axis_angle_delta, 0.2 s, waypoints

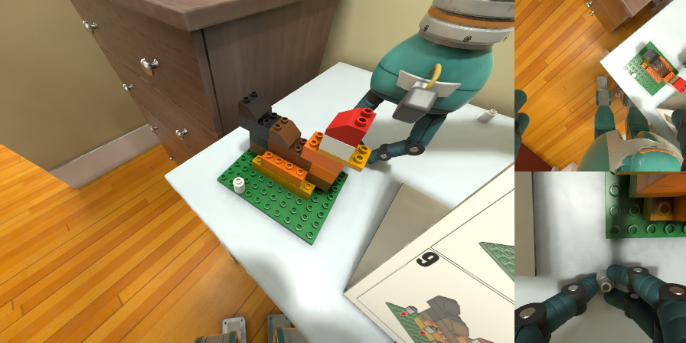R 350 -187 26, 0 0 -100, 62 78 0, 5, tips 0 -10 146, 12 14 147, -12 11 146. L 349 132 388, 0 0 -100, 0 -100 0, 126, tips 0 75 145, 12 -74 147, -12 -74 147. Base. Head -4 54. Camera 180 -5 225, 59 -4 -81, -7 -100 0

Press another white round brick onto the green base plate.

right position: 0.1 0.0 3.8; rotation: 0.19 -0.97 0.12 0.1; gripper: 0.0; thumb: 0.0 0.8 -0.4; index: 0.0 -0.9 -0.4; middle: 0.0 -0.4 -0.2
left position: 0.0 0.0 0.0
head: -0.1 -0.1
